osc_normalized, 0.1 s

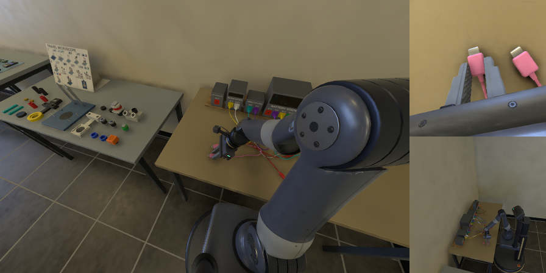R 340 234 22, -13 48 -87, 97 24 -1, 20. Base. Camera 12 177 593, 58 19 -79, 31 -95 0

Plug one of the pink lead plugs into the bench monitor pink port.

[0.003, -0.003, 0.067, 0.000, 0.000, 0.000, 1.00, 0.000, 0.000, 0.000]
